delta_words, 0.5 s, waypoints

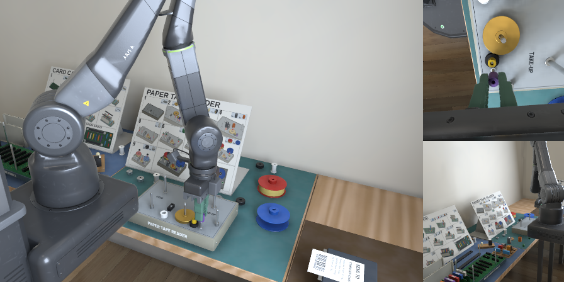R -6 556 720, 0 100 0, 42 0 91, 14. Base. Camera 1389, 2 43 90, 100 -4 0

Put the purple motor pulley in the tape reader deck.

R down 12 tipaway 0 close 14 B500499500
